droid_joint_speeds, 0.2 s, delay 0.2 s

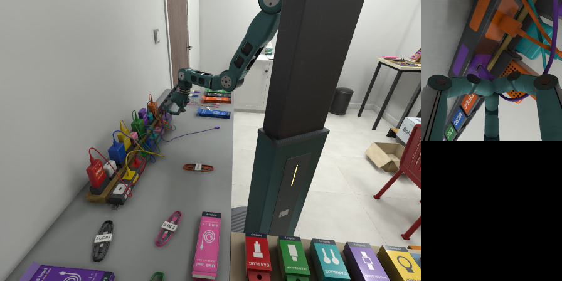R joints -32 21 71 4 -86 -27, 501 327 71, 39 63 -67, 35 57 74, 0, tips 0 -5 135, 9 5 137, -8 5 137. Torso joints 822. Base. Camera -633 549 580, 78 -34 -53, -39 -92 1

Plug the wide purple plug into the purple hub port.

[0.00, 0.01, -0.09, 0.00, 0.07, -0.01, 1.00, 0.000, 0.000, 0.000, 0.000, 0.000, 0.000, 0.000, 0.000, 0.000, 0.000, 0.000, 0.000, 0.00]
